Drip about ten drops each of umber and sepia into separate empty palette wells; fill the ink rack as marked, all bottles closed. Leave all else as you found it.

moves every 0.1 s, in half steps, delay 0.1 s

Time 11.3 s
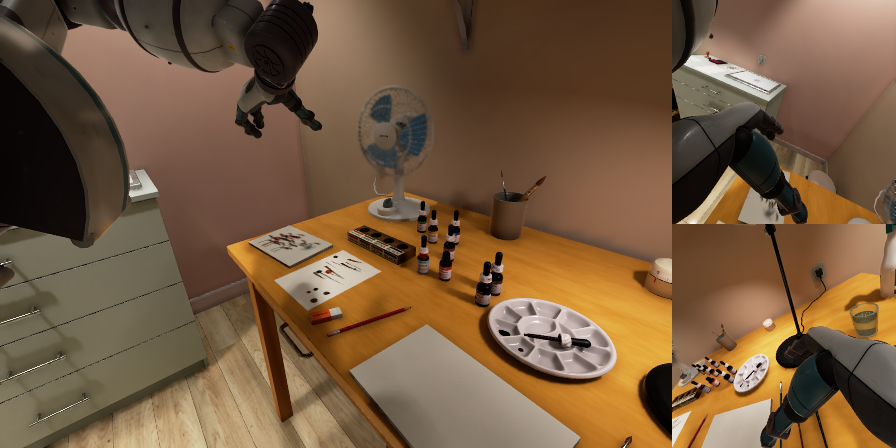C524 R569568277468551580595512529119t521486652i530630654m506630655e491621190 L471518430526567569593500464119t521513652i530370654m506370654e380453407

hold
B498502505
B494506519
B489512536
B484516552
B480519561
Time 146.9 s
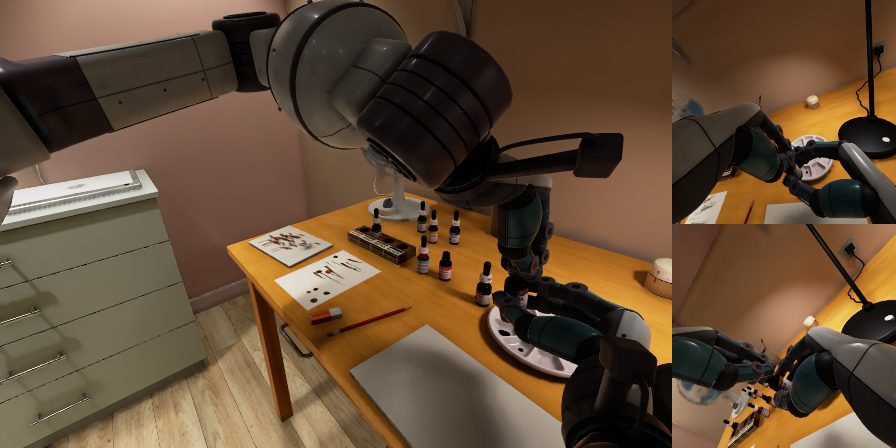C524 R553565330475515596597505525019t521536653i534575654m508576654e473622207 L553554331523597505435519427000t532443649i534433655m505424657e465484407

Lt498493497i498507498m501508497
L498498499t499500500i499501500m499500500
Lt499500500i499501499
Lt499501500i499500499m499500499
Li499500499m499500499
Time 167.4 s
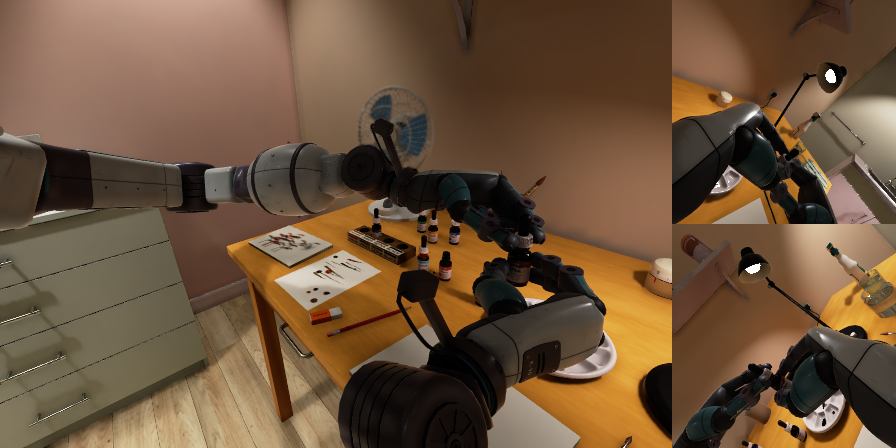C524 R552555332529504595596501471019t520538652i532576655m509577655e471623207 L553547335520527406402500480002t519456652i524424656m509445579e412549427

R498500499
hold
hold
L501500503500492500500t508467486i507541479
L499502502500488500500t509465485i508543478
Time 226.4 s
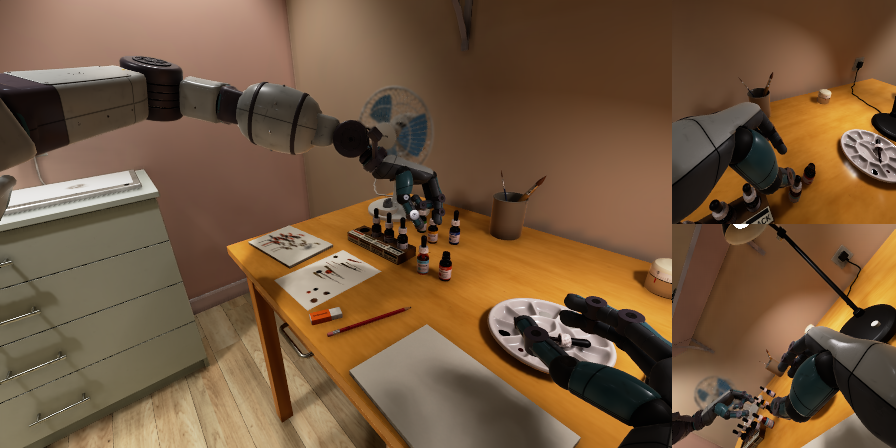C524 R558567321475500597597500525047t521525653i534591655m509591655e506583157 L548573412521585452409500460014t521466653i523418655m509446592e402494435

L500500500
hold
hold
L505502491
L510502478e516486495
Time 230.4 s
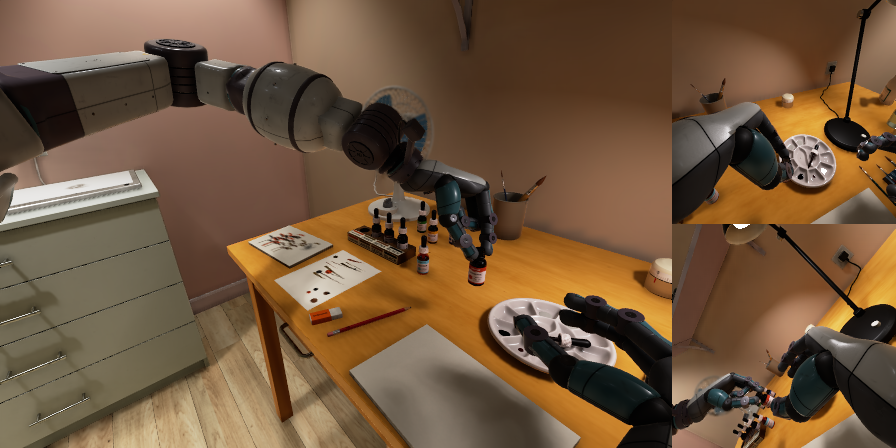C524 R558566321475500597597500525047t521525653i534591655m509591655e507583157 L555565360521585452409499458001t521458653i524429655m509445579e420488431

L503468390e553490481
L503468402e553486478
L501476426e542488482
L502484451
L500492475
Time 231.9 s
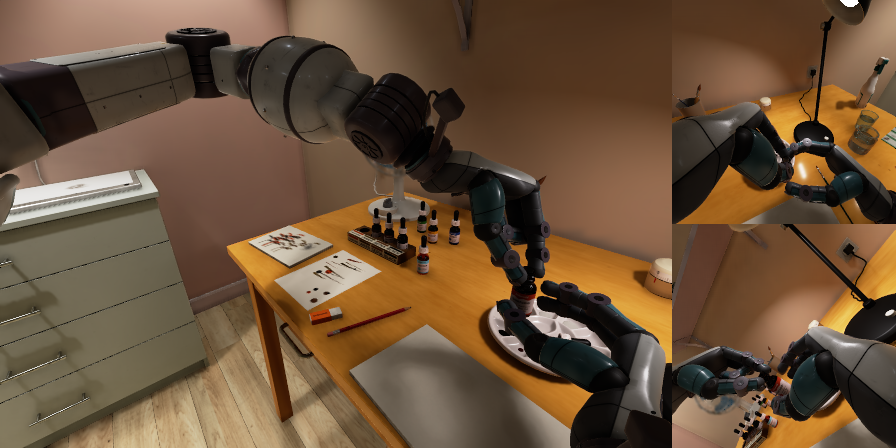C524 R556567329475500597597500525040t521528653i534588655m509588655e508589164 L556556333521585452409499459001t522458653i524429655m509445579e436485425

Rt500504500i500495500m500495500
R500500500t500504500i500495500m500495500
Rt500504500i500495500m500495500
Rt500505500i500495500m500495500
Rt500505500i500495500m500495500
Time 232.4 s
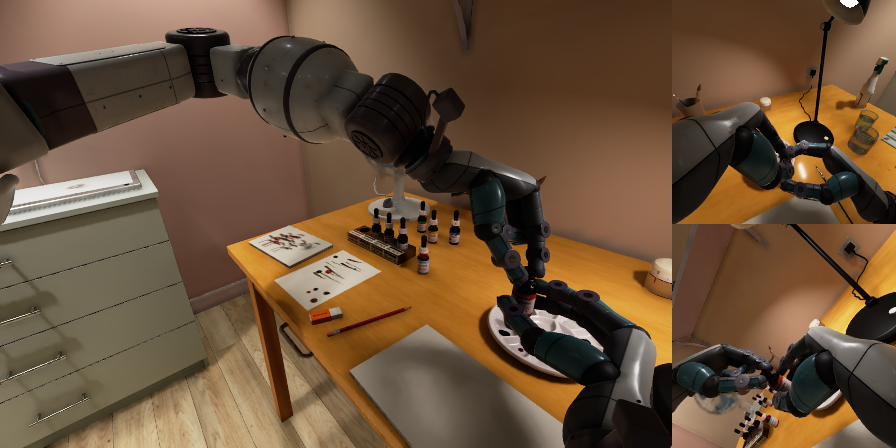C524 R555567330475500597597500525027t521534653i534581655m509581655e508590166 L556556333521585452409499459001t522459653i524429655m509445579e436485425

Rt500499500i500495500m500495500
Ri500497500m500499500
Rt501514496i499495498m500495497
Rt502528492i498490497m499491496
Rt504536487i498486494m499486493
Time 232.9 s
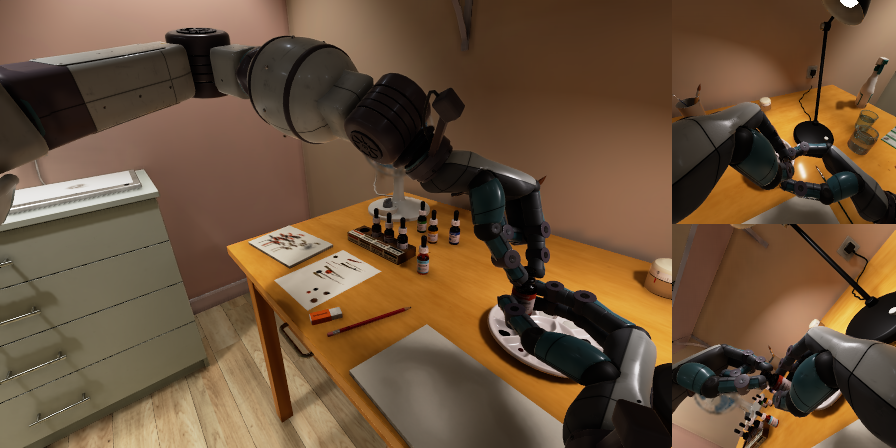C524 R555567330475500597597500525021t521536653i533577655m509577654e508590166 L556556333521585452409499459001t522458653i524429655m509445579e436485425

Rt504533488
Rt504533488i498484495m499485494
Rm499485494
hold
hold
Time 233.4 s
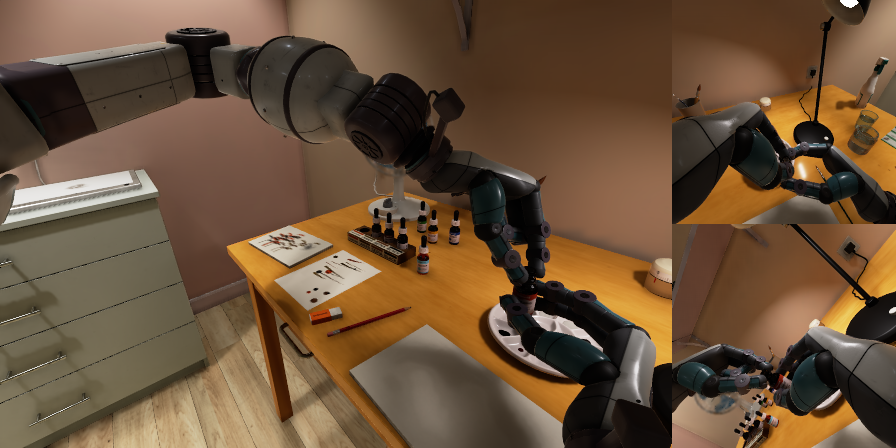C524 R555567330475500597597500525019t521538653i534577655m509577654e508590166 L556556333521585452409499459001t522458653i524429655m509445579e436485425

Lt501489497
Lt500492498i501508498
L500498500500504500500t500497499i500503499
L502498501500508500500t501500500i500500499
L502500501500506500500t501501500i500499500
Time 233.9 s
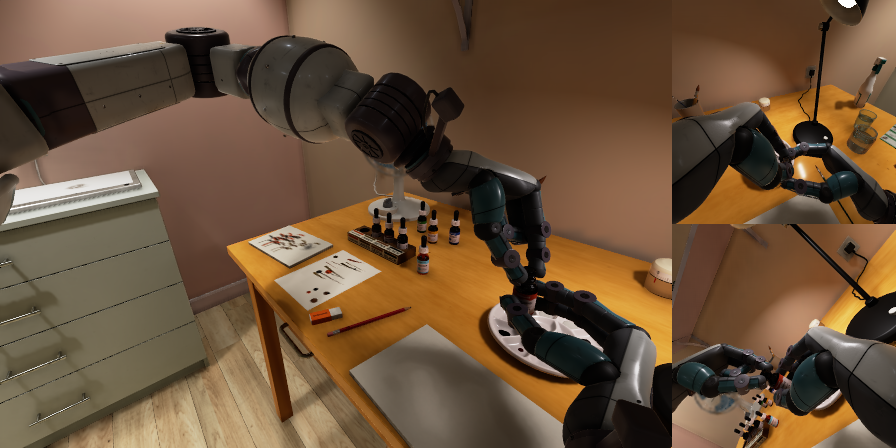C524 R555567330475500597597500525019t521538653i534577655m509577654e508590166 L556556333521585452408500460002t522459653i524428655m509445579e436485425

hold
Lt500501500i500499500
L500498500t500503500i500498500
L500494500t500507500i499491500m500500502
L500488500t500507500m500503505
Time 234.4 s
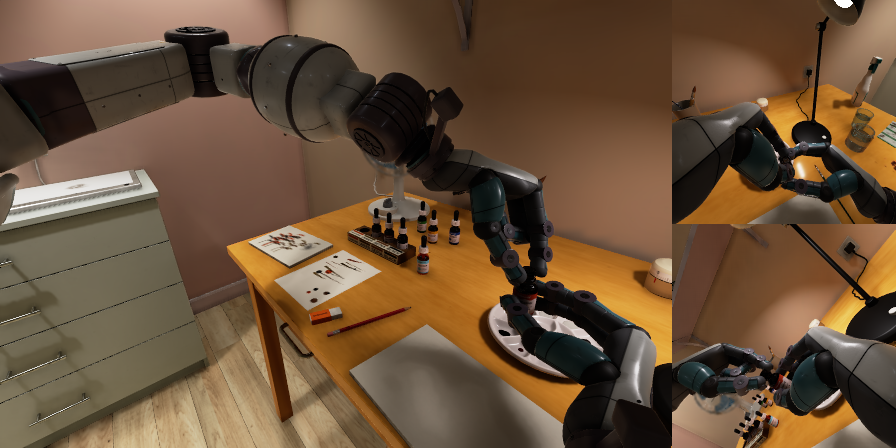C524 R555567330475500597597500525019t521538653i534577655m509577654e508590166 L556556333519585451407500462006t522462653i524426655m509445579e435484425

L498476499t499504500m500501508
L498462499t499501500m500500505e493470496
L503448499503506499500t499499500m500500503e493456492
L507444499504512500500m500500503e493456492
L515460501507524499500e501466489
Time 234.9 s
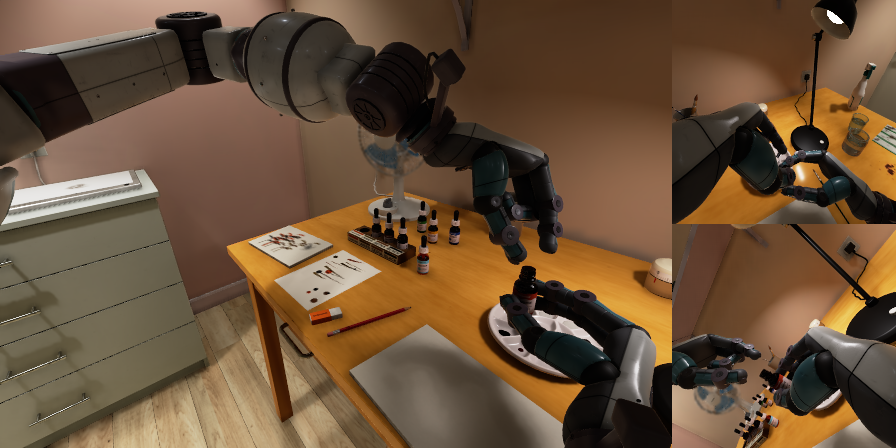C524 R555567330475500597597500525019t521538653i534577655m509577654e508590166 L556546333518586452406500465014t521467653i523418655m509446586e434478424

L523482503508536498500m500500503e508474489
L527506505510544499500m500500503
L528516506511546497500
L529526505511548497500m500500503e532564504
L529530505511550497500m500499502e541594504
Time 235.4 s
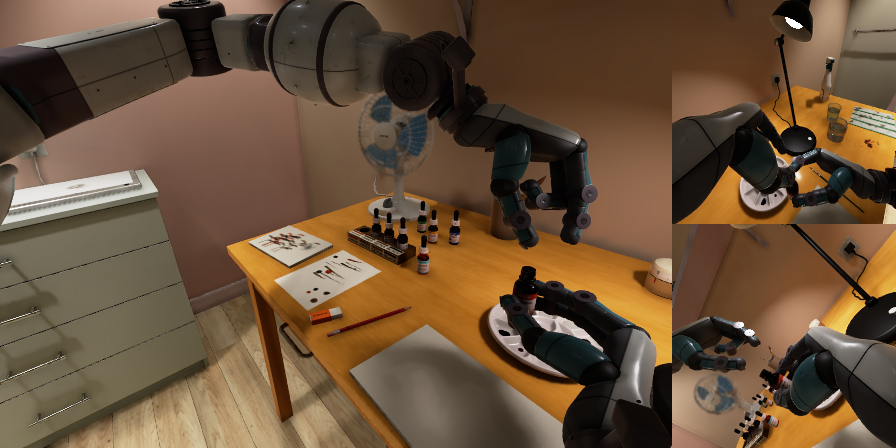C524 R555567330475500597597500525019t521538653i534577655m509577654e508590166 L562545334503590457400503500014t521466653i523418655m509446591e438475421

L531534505512552495500m500499502
L532534504515556494500
L535538503516560495500
L538540502515564494500e574568460
L537542504514568491500e576562452
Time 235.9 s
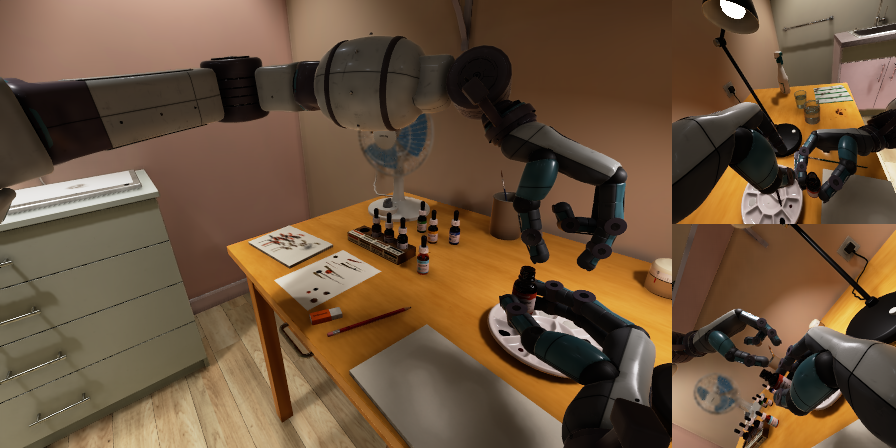C524 R555567330475501597597500525019t521538653i534577655m509577654e508590166 L570555336487595471413503550014t521466653i523418655m509446593e451498419

L537542504513570489500e575556445
L534542505510566485500e574550442
L534540505507566483500e566542440
L534542505506568481500e570536433
L536544506506570481500e570530424
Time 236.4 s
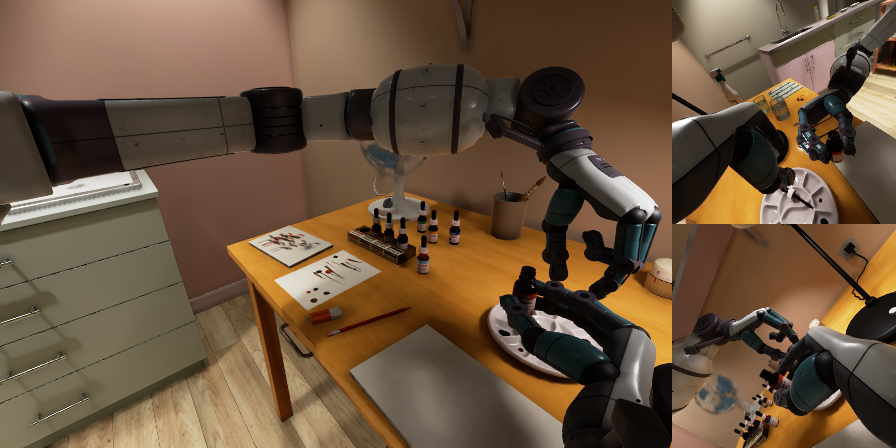C524 R555567330475500597597500525019t521538653i534577655m509577654e508590166 L579566338486598488460505591014t521466653i523418655m509446593e471513405

L536546506506570481500e571522418
L536546506506568481500e567516414
L531548505507564483500e565512410
L527544505506554485500e553506419
L520542504507540488500
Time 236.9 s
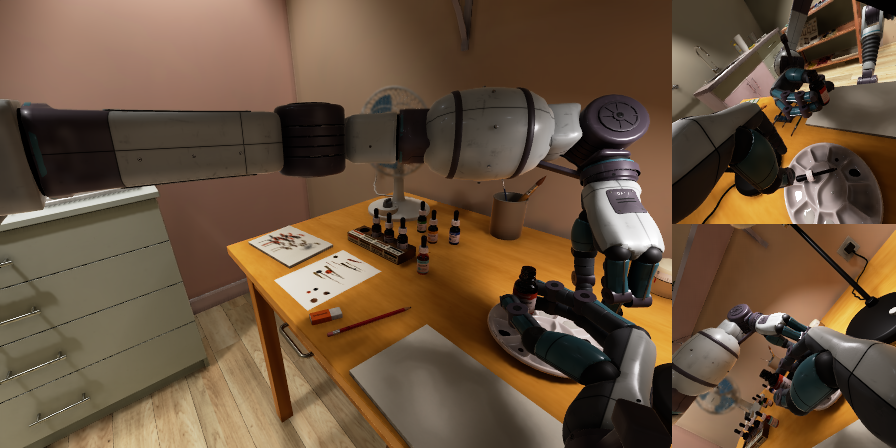C524 R555567330475500597597500525019t521538653i534577655m509577654e508590166 L588579340498600496521505598014t521466653i523418655m509446593e488520383

L513534505507524492500
L507526504505512496500
L504516502e507496490
hold
hold
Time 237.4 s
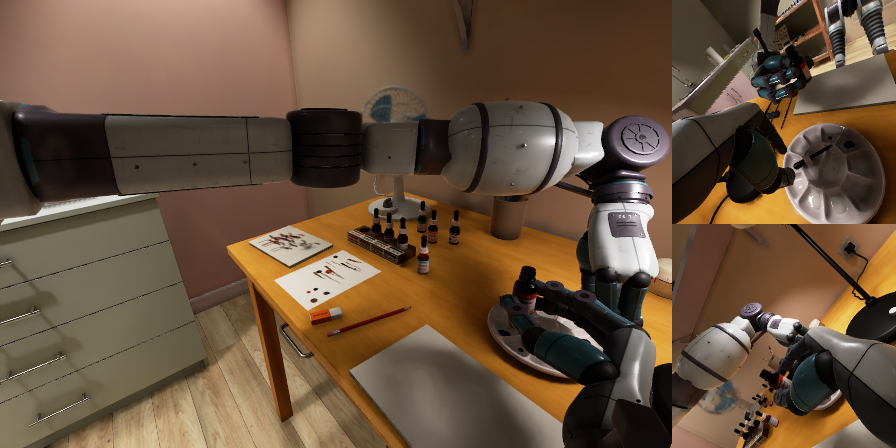C524 R555567330475500597597500525019t521538653i534577655m509577654e508590166 L591586340503600498537501593014t521466653i523418655m509445593e494521373

hold
hold
L495504502503500504500
L489508503504500509500
L484514505507498517500
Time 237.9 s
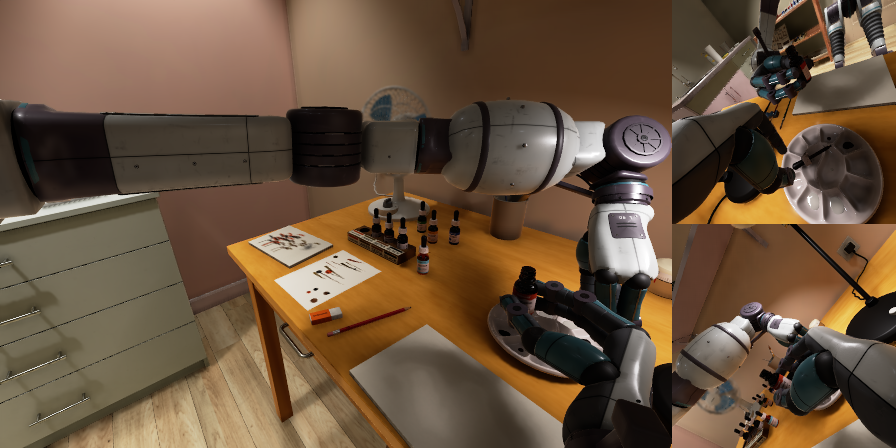C524 R555567330475500597597500525019t521538653i534577655m509577654e508590166 L590586341501600499537500593014t521466653i523418655m509445593e494521373

L478520506508498523500
L479524505507498520500
L484526505507498517500
L488524505505498512500
L496522500
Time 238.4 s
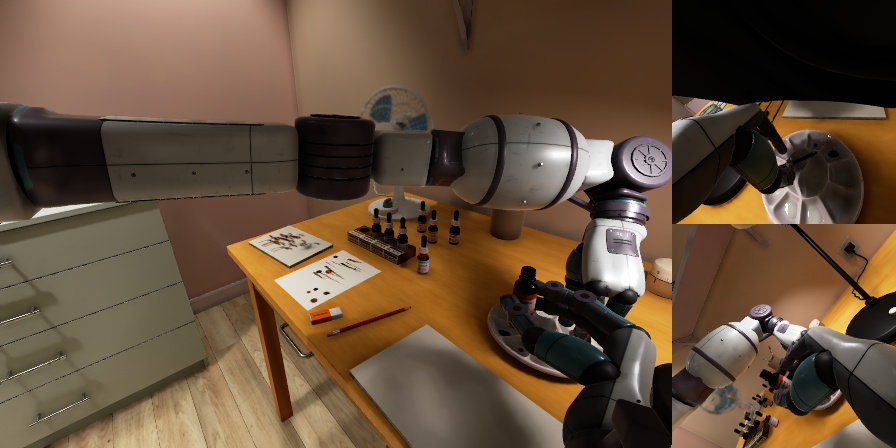C524 R555567330475500597597500525019t521538653i534577655m509577654e508590166 L584592342484599505535501594014t521466653i523418655m509445593e498523366

L499516502
L500512500
hold
hold
hold
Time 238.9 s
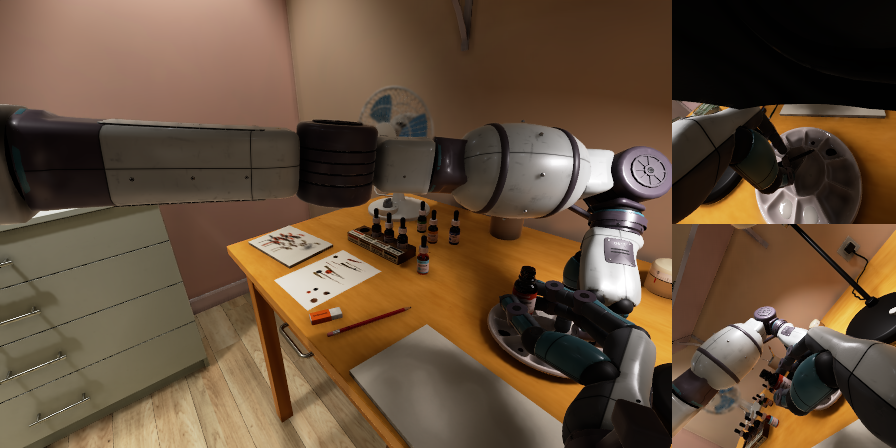C524 R555567330475500597597500525019t521538653i534577655m509577654e508590166 L584595342484598506535500594014t521466653i523418655m509445593e498525363

L500502500t500498500i500504500
L500498500t500496500i501506500
hold
Lt500496500i501506500
Lt499497500i500506500
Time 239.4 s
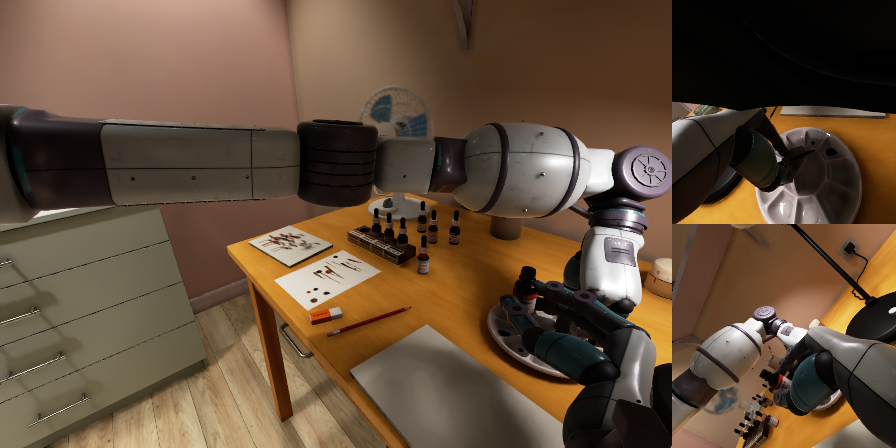C524 R555567330475500597597500525019t521538653i534577655m509577654e508590166 L584594342483598506535500594007t522462653i524423655m509445593e498525363

Lt499497500i500506500
Lt500501500i500502499
Lt501497499i501504498m500500499
L500500500t501493498i501507497m500500496
Lt501490497i501509497
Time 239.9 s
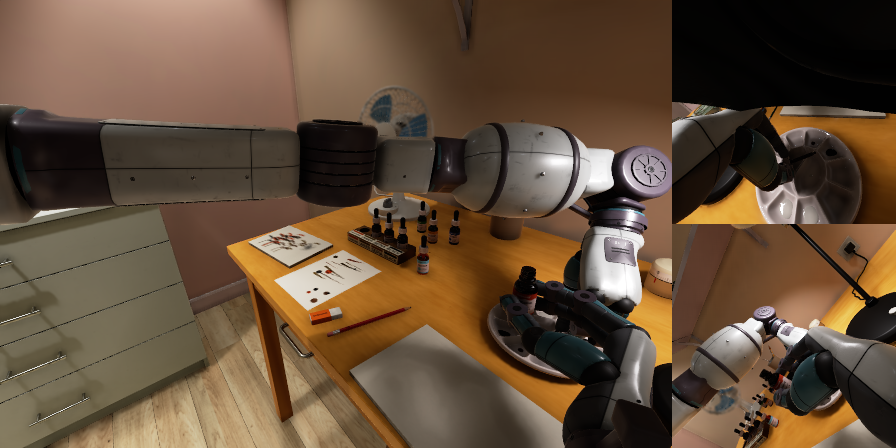C524 R555567330475500597597500525019t521538653i534577655m509577654e508590166 L584594342483598506535500594005t521461653i524427655m509445592e498525363

Li501508498m500500496
L500496500m500500496
L500490500t501492498m500500496
L500478500m500500496
L500464500m500500496
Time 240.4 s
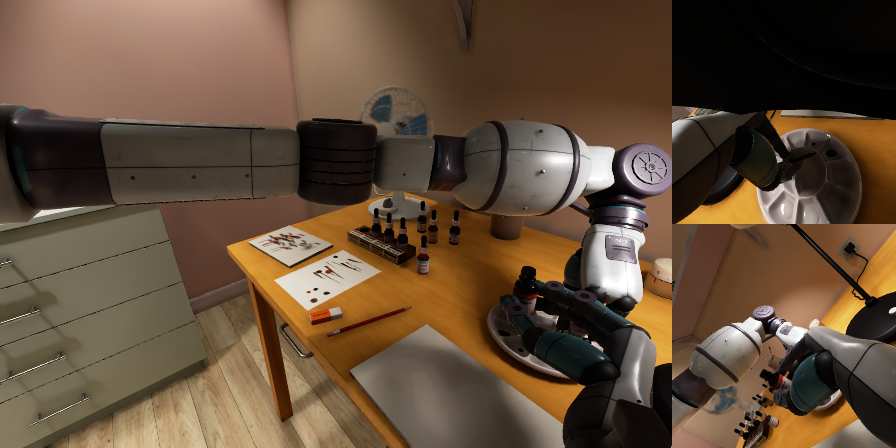C524 R555567330475500597597500525019t521538653i534577655m509577654e508590166 L584593342483598506535500594003t521460652i524428655m509445586e498525364

L500444500e499466515
L499430502m500500496e497456519
L499418502
L498414499499498497500
L490416497499494490500m500499498
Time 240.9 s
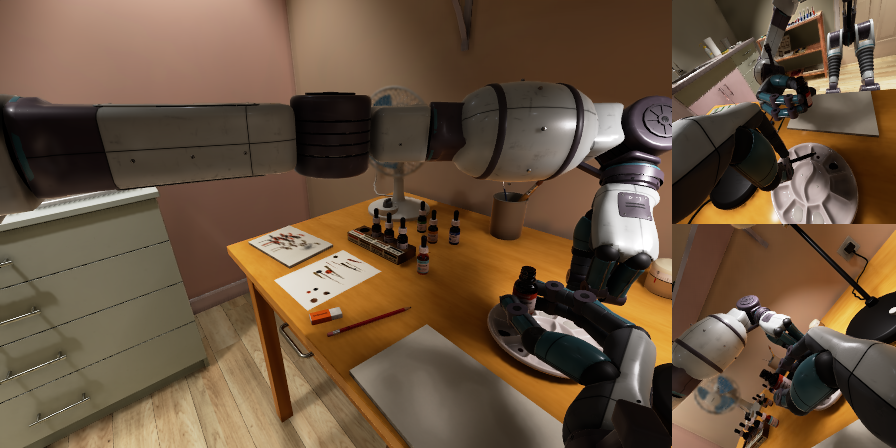C524 R555567330475500597597500525019t521538653i534577655m509577654e508590166 L584576342484599506535500594003t521460652i524428655m509445580e497516368

L480424496497488480500e446460600
L471436495496484470500
L464450494494480465500
L464458492491478461500
L460460490490474456500
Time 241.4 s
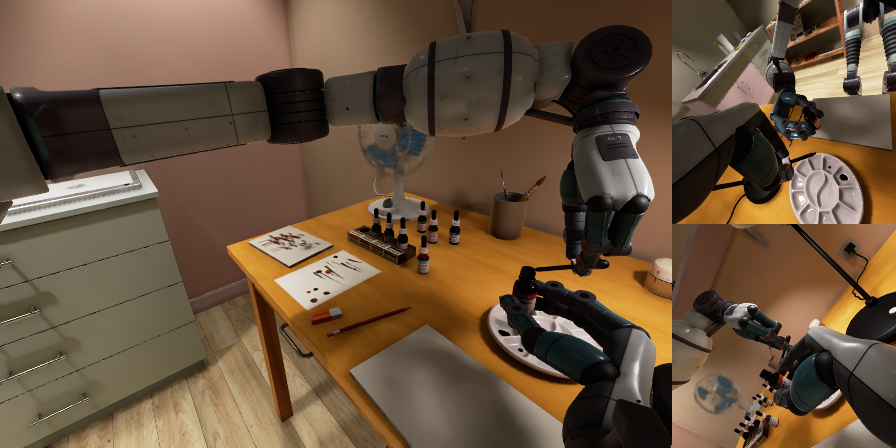C524 R555567330475500597597500525019t521538653i534577655m509577654e508590166 L579558341507600504521495598003t521460652i524428655m509444579e482507393

L455462487490472451500e380500608
L449462486494470444500
L446458482497468439500
L450460480498470444500
L459468483502476454500e418460542
